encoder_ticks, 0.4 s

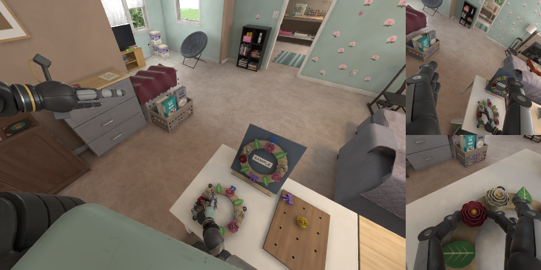R joints 7 14 -84 83 36 -27 106, 373 122 32, 67 45 -59, 62 -78 11, 41, tips 0 -29 144, 23 78 145, 0 29 146, -23 77 145. L joints 107 130 -71 141 -52 15 -146, 395 448 616, 88 -21 -42, -6 -94 34, 126, tips 0 76 145, 23 -74 147, 0 -74 147, -23 -74 147. Torso joints 910. Base. Camera 126 29 861, 64 23 -73, 34 -94 0
2130,2204,1094,2992,2459,1736,3251,41,0,-29,144,23,78,145,0,29,146,-23,77,145,3261,3529,1244,3650,1458,2220,385,126,0,76,145,23,-74,147,0,-74,147,-23,-74,147,910,0,0,2048

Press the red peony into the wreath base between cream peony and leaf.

2129,2212,1096,3014,2459,1720,3239,26,0,2,131,23,79,145,0,-19,121,-23,77,145,3261,3528,1246,3651,1457,2220,387,126,0,76,145,23,-74,147,0,-74,147,-23,-74,147,911,0,0,2048
